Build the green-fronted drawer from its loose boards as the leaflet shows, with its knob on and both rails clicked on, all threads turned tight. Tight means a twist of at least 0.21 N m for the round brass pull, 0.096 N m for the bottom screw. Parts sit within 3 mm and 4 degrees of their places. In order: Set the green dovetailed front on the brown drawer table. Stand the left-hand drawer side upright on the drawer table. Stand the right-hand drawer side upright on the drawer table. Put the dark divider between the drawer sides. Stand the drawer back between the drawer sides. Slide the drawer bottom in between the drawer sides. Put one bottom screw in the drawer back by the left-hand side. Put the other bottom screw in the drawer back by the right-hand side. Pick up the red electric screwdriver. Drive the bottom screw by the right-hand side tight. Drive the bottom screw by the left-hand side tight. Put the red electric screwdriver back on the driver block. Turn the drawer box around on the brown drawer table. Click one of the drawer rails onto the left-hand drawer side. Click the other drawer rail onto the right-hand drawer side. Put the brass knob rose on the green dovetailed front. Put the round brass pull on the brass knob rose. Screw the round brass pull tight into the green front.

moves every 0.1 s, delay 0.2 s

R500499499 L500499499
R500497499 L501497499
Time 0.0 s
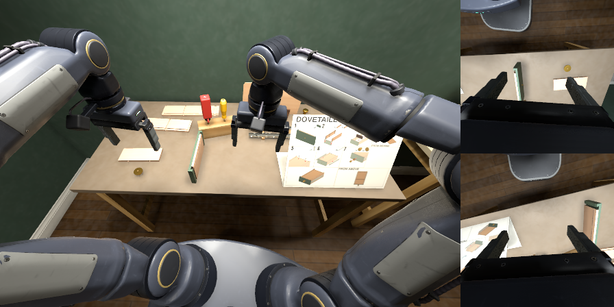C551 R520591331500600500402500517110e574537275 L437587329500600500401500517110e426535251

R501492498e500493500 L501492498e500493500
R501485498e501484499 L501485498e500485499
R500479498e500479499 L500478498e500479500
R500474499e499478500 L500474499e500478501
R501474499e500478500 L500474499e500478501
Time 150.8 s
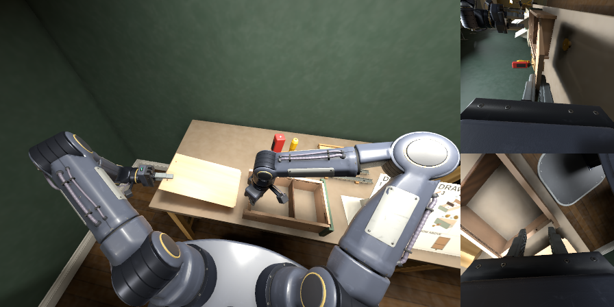C551 R528660320500600500432500426040e597569303 L439662348599517504483599503006e399581315

R504518487500471500500e504515507
R504524487500473500500e503518510
R503529491500481500500e500522513
R502532496500491500500
R501533499
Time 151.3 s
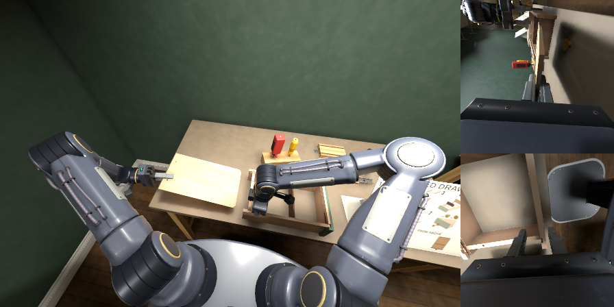C551 R529669314500600499477500403040e600576306 L439662348599517504483599503006e399582315

R500531499
R501526499501500500500
R501519500
R501509500
hold
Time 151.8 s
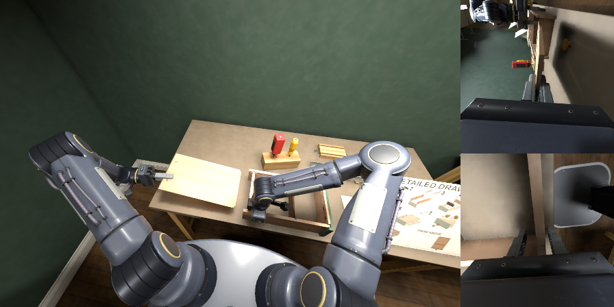C551 R530685314500600500481500402040e597587312 L439662348598517504483599503006e399582315

hold
R501500502
R502500505
R502500505e504504499
R501499503
R501499501
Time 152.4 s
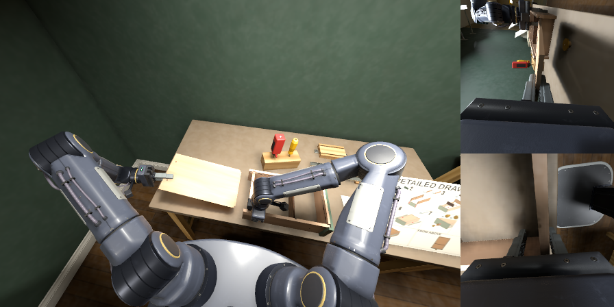C551 R530687315500600500481500402040e597588313 L439662348598517504483599503006e399582315

R501498500
R500491496
R500481493
R500468494
R499459498500499500500e506474485
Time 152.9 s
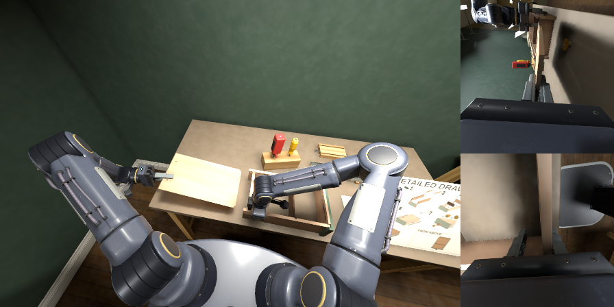C551 R530685316500600500481500402040e598588312 L439662348598517504483599503006e399581315

R493454507500496499500e499476489
R487455516500493497500e488480497
R479458527499489494500e475487508
R473460536499485493540e465493516
R469461539500484493540e460496518
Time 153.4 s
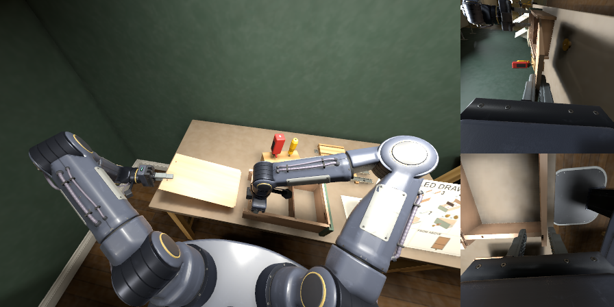C551 R527665318502600500486501401040e597576307 L439662348598517504483599503006e399582316

R470462538501484493540e458497516
R476469530500487493540
R483476523500490495540
R491487513501495498540
R498495504501498499531
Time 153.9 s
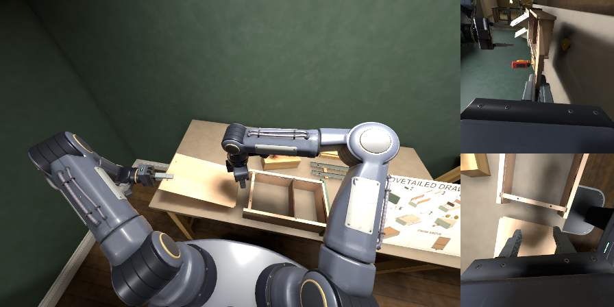C551 R512645337515599502513500401065e578573315 L439662348598517504483599503006e399581315

hold
hold
hold
hold
L507500499
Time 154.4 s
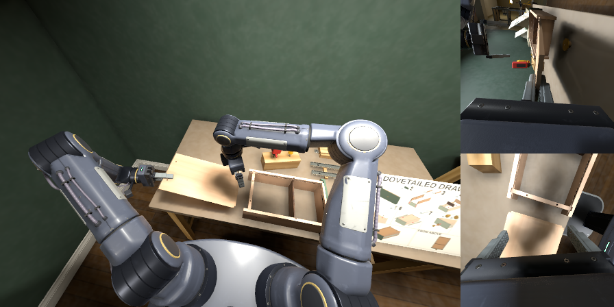C551 R510642341517598503518499402110e573572316 L439662348598517504483599503006e399581315

L514501499
L517501499500501499500
L516500499
L514500499500501498500
L511499499
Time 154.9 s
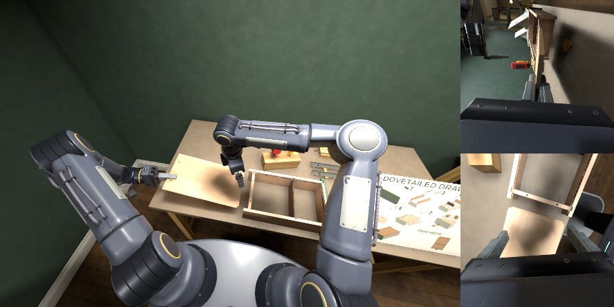C551 R510642341517598503518500402110e573572316 L444662348598517504483598503006e400581316

L509499498
L506499498
L505498498
L504497498
L503496498
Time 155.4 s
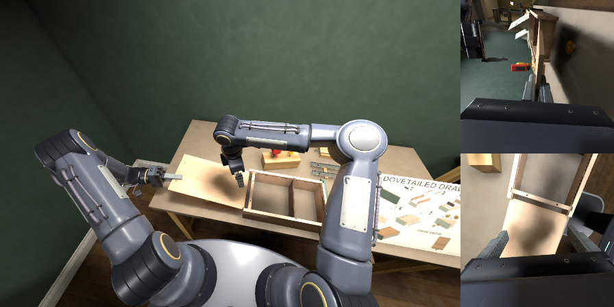C551 R510642341517598503518500402110e573572315 L449663347599516503484599503006e402581317

L502496498
L501499499500500498500
L501503499500500497500
L501508499499500495500
L500511499499500493500
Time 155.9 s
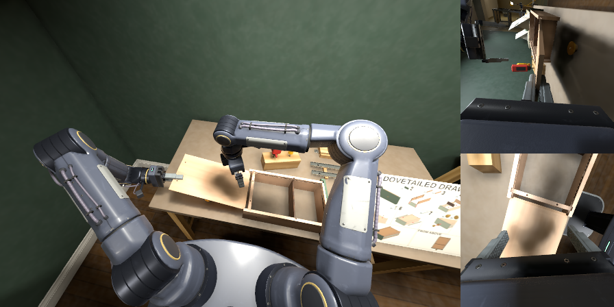C551 R510642341517598503518500402110e573572316 L450663347599516503484599503006e402580317

L500513499499500493500e497523508
L501512498499500493500
L503511498499500494500
L504509498499500495500
L506507498499500496500
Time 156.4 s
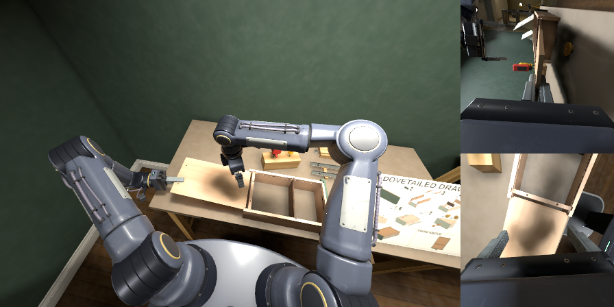C551 R510642341517598503518500402110e573572315 L450669347600507502493600501006e400591320

L507506498500500496500
L509503497
L510500497500500498500
L512499497
L511500497
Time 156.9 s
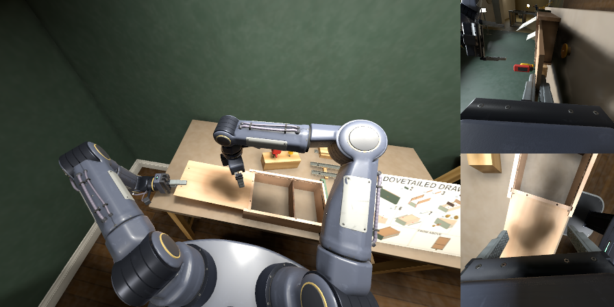C551 R510642341517598503518500402110e574572315 L452674346600502502498600500006e399598322

L507499497
L503499498
hold
hold
hold
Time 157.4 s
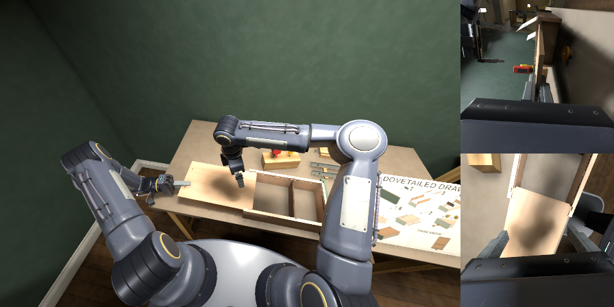C551 R510642341517598503518500402110e573572316 L456674346600501502499600500006e400598323

hold
L502498499
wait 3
R515504496500502501460 L505498498
R532508493500503502460e531501491 L509498497
R548512490500505503460e545500483 L511498496
